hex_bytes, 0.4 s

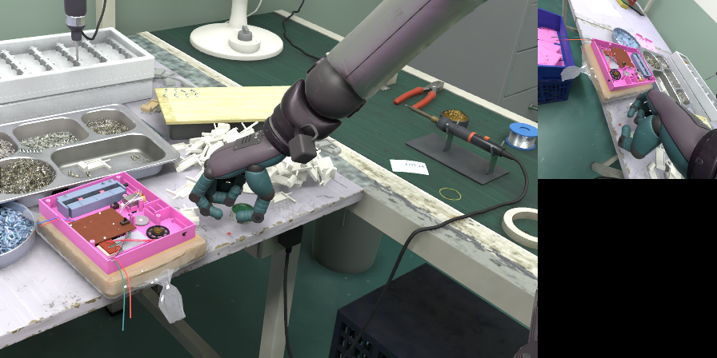R 1 535 796, 0 100 0, -99 0 13, 7, tips 17 31 106, 18 63 108, 6 43 74, -10 40 66, -22 39 60. Camera 554, 5 50 86, 99 -10 0

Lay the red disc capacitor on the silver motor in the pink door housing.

8207F88FA800800800EBE800800800800800800800800800800800800800800800
